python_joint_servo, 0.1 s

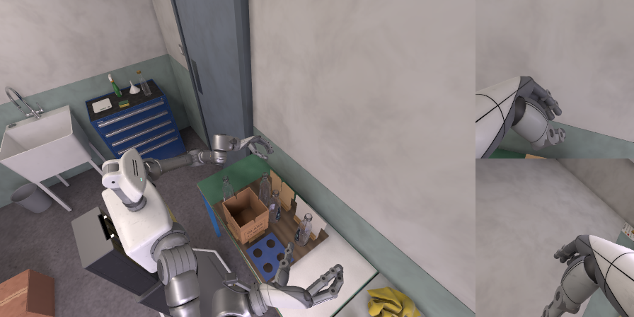R joints -28 60 91 139 -119 63 -72, 341 -521 579, 98 21 1, 20 -94 27, 104, tips 9 -10 133, 25 112 135, 7 113 135, -11 113 131. L joints 55 22 -38 123 18 -82 105, 636 -71 394, 28 -79 -54, -96 -24 -16, 23, tips 15 -31 134, 25 -70 135, 6 -70 135, -11 -71 131. Torso joints 742. Base. Camera 126 -576 1135, 38 57 -73, 78 -62 -8
right.servo_j([-0.496, 1.046, 1.584, 2.418, -2.082, 1.100, -1.260])
right.gripper.move(0.104)
right.move_thumb(0.009, -0.010, 0.133)
right.move_index(0.025, 0.112, 0.135)
right.move_middle(0.007, 0.113, 0.135)
right.move_ring(-0.011, 0.113, 0.131)
left.servo_j([0.961, 0.385, -0.664, 2.154, 0.309, -1.430, 1.836])
left.gripper.move(0.023)
left.move_thumb(0.015, -0.031, 0.134)
left.move_index(0.025, -0.070, 0.135)
left.move_middle(0.006, -0.070, 0.135)
left.move_ring(-0.011, -0.071, 0.131)
torso.move(0.742)
base.move(0.000, 0.000, 0.000)

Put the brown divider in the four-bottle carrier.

left.servo_j([0.988, 0.373, -0.707, 2.090, 0.361, -1.420, 1.776])
left.move_thumb(0.015, -0.032, 0.134)
left.move_index(0.025, -0.070, 0.136)
left.move_ring(-0.011, -0.070, 0.131)
base.move(0.000, 0.000, -0.001)
